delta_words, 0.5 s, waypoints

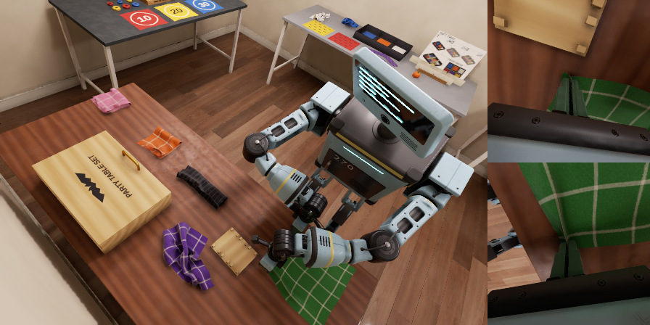R 413 984 480, 0 100 1, -64 1 -77, 2. L 277 985 326, -1 100 0, 64 1 77, 2. Base. Camera 1005, 15 76 63, 98 -19 0

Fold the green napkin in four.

R right 0 close 1 L left 1 tipaway 0 open 2 B434499500
